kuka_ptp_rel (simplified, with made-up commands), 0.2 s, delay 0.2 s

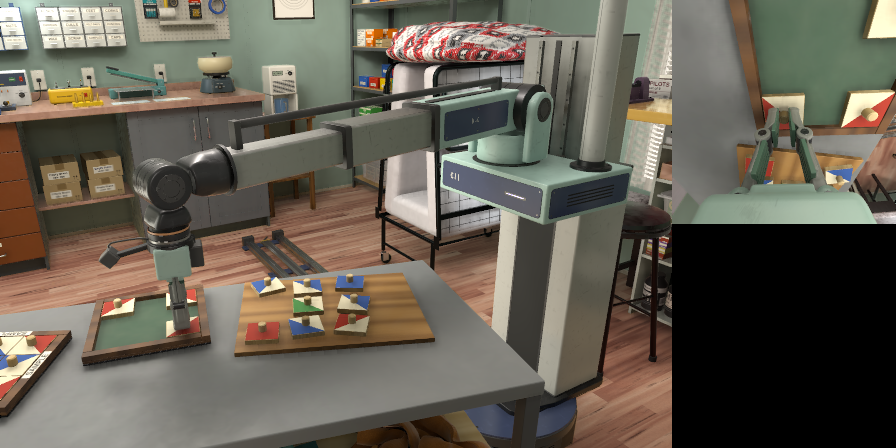R joints -10 88 204 204 0 -88 21, 905 147 38, 0 0 -100, -20 -98 0, 12. Torso joints 582. Base. Camera 1031 948 475, -44 -83 -34, -88 47 -3

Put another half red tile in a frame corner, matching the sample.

PTP_REL {A1 -0.03, A2 0.20, A3 0.0, A4 0.0, A5 0.00, A6 -0.20, A7 0.03}
GRIP(31.1)
